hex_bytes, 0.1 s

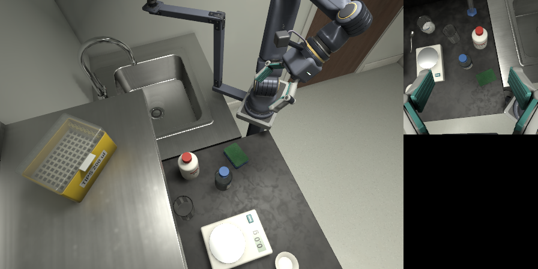R 136 466 373, -65 74 -20, -19 10 98, 96. Camera 910, -4 87 49, 100 4 0

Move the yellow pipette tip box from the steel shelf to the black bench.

8C77CC86182B8C57D0000
